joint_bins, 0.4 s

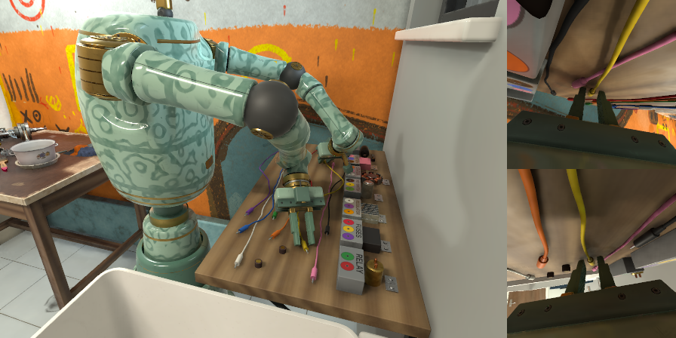R joints 89 11 -125 95 110 -126 30, 437 -198 16, 21 -72 -67, 96 28 -1, 22. L joints 87 17 -123 62 123 -124 23, 493 308 15, -26 70 -67, -94 -35 0, 22. Torso joints 352. Base. Camera 431 -759 433, -18 90 -40, 98 20 0

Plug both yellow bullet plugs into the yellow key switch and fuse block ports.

128 128 128 128 128 128 129 13 128 128 128 127 128 128 128 1 128 128 128 128
